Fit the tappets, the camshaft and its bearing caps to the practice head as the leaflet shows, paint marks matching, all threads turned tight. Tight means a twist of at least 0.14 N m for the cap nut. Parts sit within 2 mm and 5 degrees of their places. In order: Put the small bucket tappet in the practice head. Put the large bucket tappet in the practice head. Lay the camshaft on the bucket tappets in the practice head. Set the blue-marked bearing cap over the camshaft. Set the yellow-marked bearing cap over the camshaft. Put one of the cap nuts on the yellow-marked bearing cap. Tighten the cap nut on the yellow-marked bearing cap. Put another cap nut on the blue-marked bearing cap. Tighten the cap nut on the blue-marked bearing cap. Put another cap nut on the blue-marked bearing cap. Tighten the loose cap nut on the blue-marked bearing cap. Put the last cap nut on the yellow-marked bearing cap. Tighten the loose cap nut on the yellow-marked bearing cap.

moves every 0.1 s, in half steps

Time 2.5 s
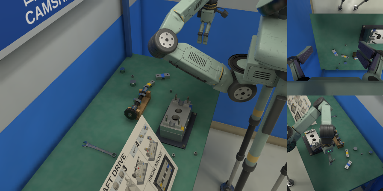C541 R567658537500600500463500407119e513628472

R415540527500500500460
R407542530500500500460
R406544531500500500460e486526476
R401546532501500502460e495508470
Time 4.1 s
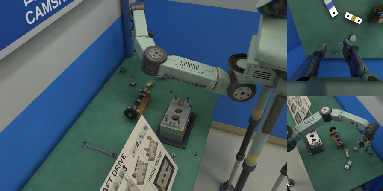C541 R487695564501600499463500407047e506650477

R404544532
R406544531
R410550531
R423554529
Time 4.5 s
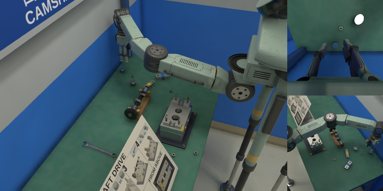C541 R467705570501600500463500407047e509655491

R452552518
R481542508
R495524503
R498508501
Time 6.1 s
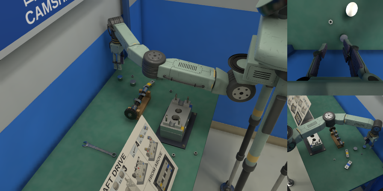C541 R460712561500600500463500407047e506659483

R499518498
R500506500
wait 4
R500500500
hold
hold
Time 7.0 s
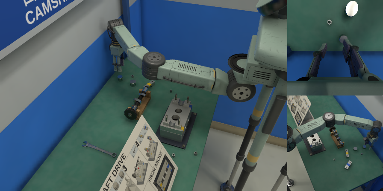C541 R460714561500600500463500407047e505660483

R497494478
R496490457
R495496456
R497508473
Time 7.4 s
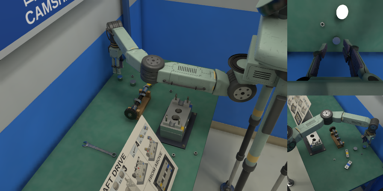C541 R460713554500600500463500407047e504659476

R501510490
hold
hold
hold
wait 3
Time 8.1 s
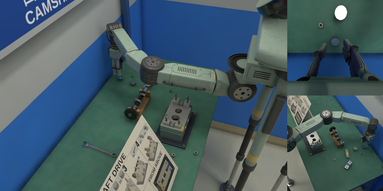C541 R460714553500600500463500407047e504660474

R498520501
R497540499
R499550498
R500542500
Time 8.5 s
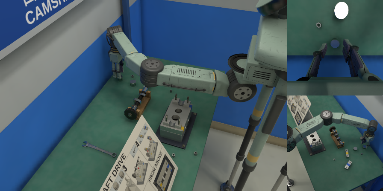C541 R459721553500600500463500407047e503663474

R500524500
hold
R500500500
R500500500500500500472
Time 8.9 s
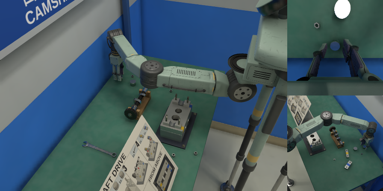C541 R459724553500600500463500407047e503664474

hold
hold
hold
hold
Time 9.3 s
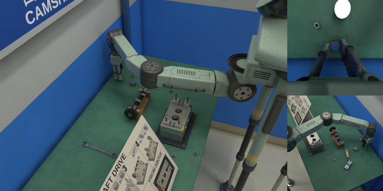C541 R459724553500600500463500407029e503664474

hold
hold
hold
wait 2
R500474500
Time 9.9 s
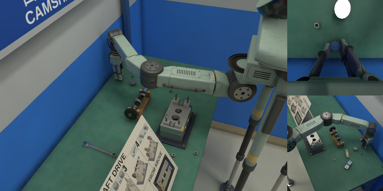C541 R459724553500600500463500407028e503664474

R500448500
R500426500
R501422502
R501432502
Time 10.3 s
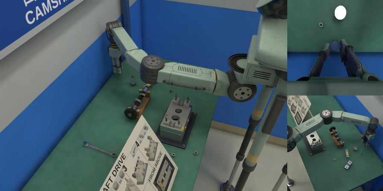C541 R459710553500600500463500407028e504658475

R500450500
R500472500
hold
hold
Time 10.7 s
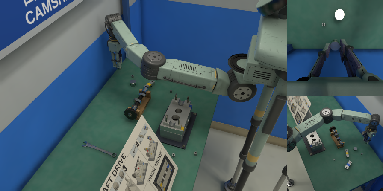C541 R459703553500600500462500407028e505654476

hold
hold
B495500500
B483499500
B468498500
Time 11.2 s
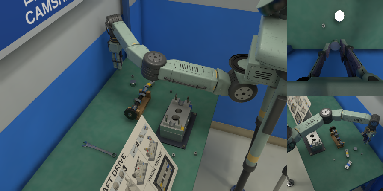C541 R461704552501600500463500407028e507654475

B456497500
B454497501
B462497501
B478499500
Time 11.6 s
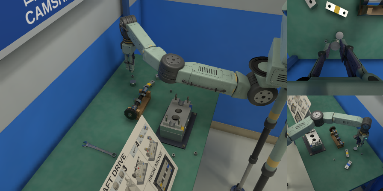C541 R479703546500600500463500407028e524654469

hold
hold
hold
hold
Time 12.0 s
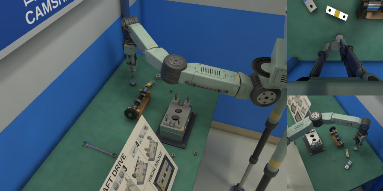C541 R480704546500600500463500407028e526654469

hold
hold
hold
hold
R511474483
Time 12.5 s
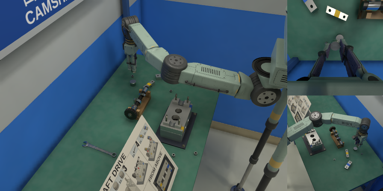C541 R480704546500600500463500407028e526654469

R525454465
R540454440
R553470424
R558478414
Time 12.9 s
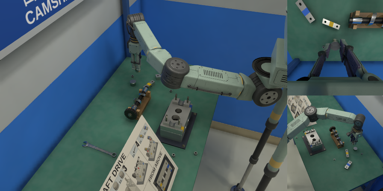C541 R488696535499600500463500407028e525650453

R559478415
R560478413
R559478415
R558478414
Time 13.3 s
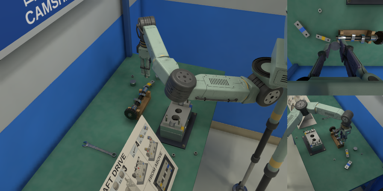C541 R500691517499600501463500407028e529647432

R558478414
R558478416
R559478415e548476413
R560478413e559462415
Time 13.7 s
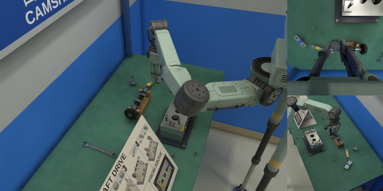C541 R512687499499600500463500407028e537644413

R560478413e562474416
R559480415
R558484416
R556502418
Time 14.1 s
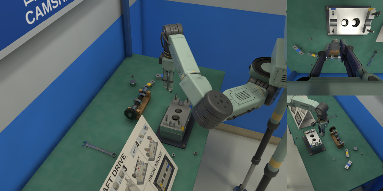C541 R525682481499600501463500407028e550642396

R552526423e572510428
R541558442e567504441
R526578464e543516460
R512576482e518528476
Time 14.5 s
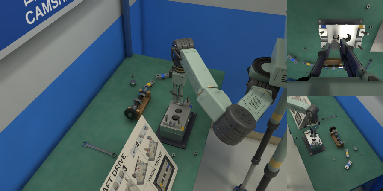C541 R533693468500600500463500407028e562645383

R504556495
R500530500
hold
R500500500
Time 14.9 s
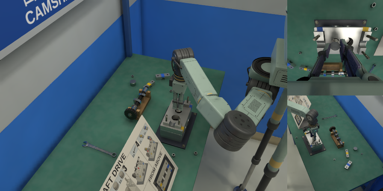C541 R534701467500600500463500407028e562648382

hold
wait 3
R500504500
R497508499
R497510499
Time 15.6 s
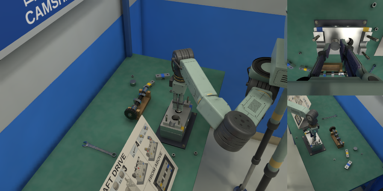C541 R534702467500600500463500407028e562649382

R498510501
R500514500
R500520500
R500524500
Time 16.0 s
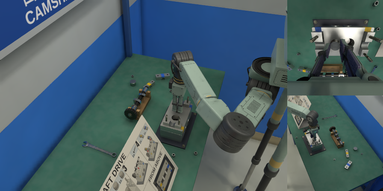C541 R533705467500600500463500407028e562650382

R500522500
R500512500
hold
R500500500
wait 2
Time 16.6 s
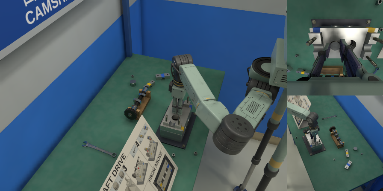C541 R533708467500600500463500407028e562652382

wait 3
R500502500
hold
hold
R500502500500498500510
R500502500500498500509
hold
hold
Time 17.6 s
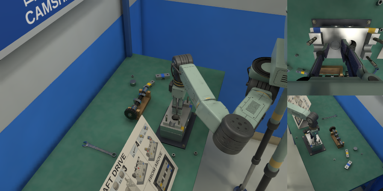C541 R534708467500600500463500407037e562652382

hold
hold
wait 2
R498466501
R495430503500500500515
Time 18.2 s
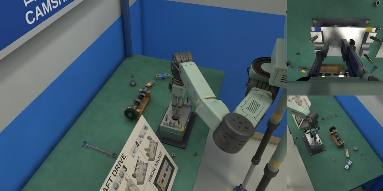C541 R533703468500600500463500407037e562650382

R487408516
R476408533
R460428555
R446456571e443460569
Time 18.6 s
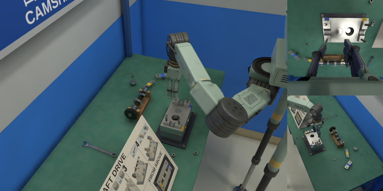C541 R527686476500600500463500407052e557641389

R437486582
R435510586
R435526586
R435532586
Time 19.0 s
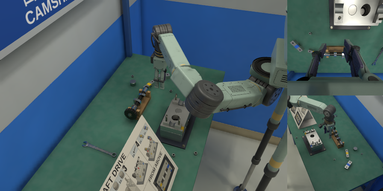C541 R513688493501600500463500407052e543638406

R436534588
R435534586
R435536586
R436536585
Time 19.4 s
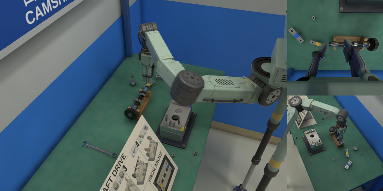C541 R500695512501600500463500407052e532642425

R435536586
R435534583
R435534583
R436536585
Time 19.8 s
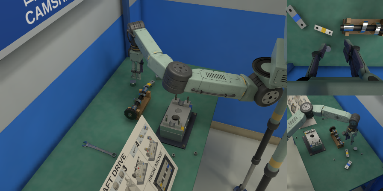C541 R487702529501600500463500407052e526647446

R442544579
R449548567
R465550542
R485546517
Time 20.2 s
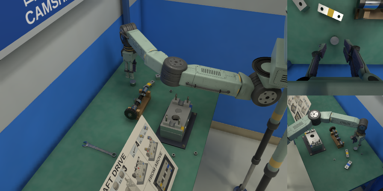C541 R478712541501600499463500407052e525654464

R497530502
hold
hold
hold
hold
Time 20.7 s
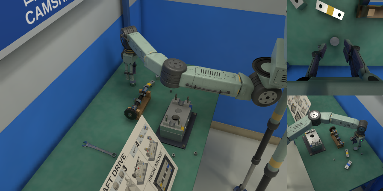C541 R478714541500600500463500407052e525656464

hold
hold
R501520502500502500500
R504540502
R504548502
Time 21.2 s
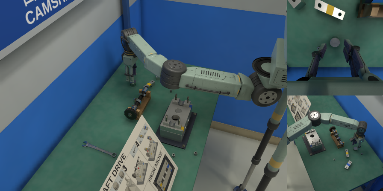C541 R478718541500600500462500407052e524658464

R500540500
R500522500
R500508500
hold
R500500500500500500472
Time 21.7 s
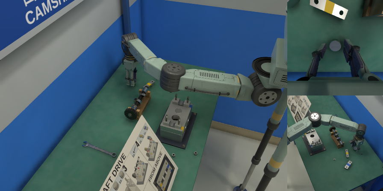C541 R478724541500600500463500407052e524660464

hold
hold
hold
hold
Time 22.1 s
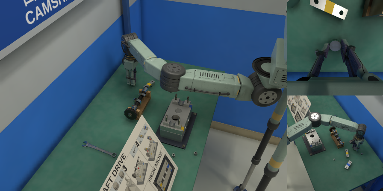C541 R478724541500600500463500407034e524660464

hold
hold
hold
hold
hold
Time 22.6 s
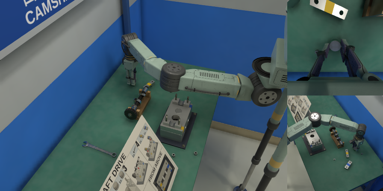C541 R478724541500600500463500407033e524660464

R502464496
R506428491
R515406476
R525410457
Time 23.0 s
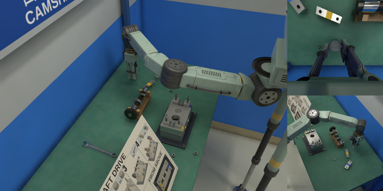C541 R481709538499600500463500407033e525654460

R538430434
R547454419
R555472409
R558484407
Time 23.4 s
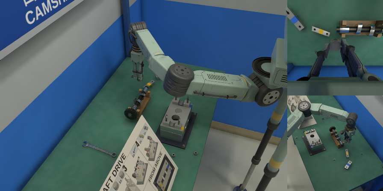C541 R491700521499600500463500407033e527646441

R559490404
R556490403e537482399
R557488405
R559490404
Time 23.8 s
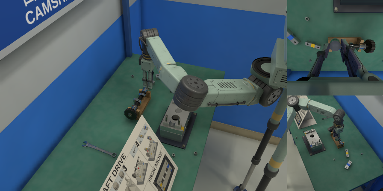C541 R503697501499600500463500407033e534643419

R559488404
R557490405
R556490403
R558490402
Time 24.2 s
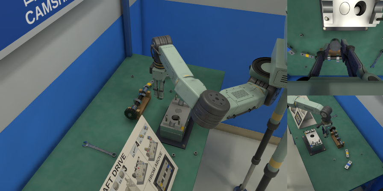C541 R515695480499600500463500407033e547642399

R559490404
R556492408
R553500410
R547512419
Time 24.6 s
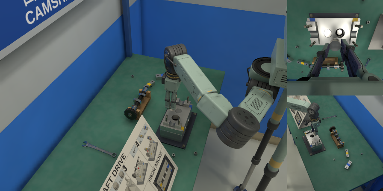C541 R526694461499600500463500407033e564645382

R531532449e553520460
R513544480
R502532496
R500512500
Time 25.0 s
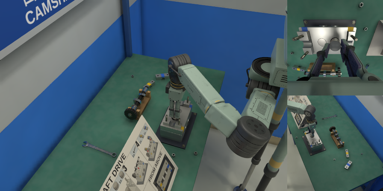C541 R529701456500600500463500407033e571649377

hold
hold
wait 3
R498504501
R498508501
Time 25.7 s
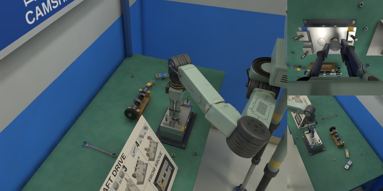C541 R529701456500600500463500407033e571649377

R498510501
R500512500
R500514500
R500518500
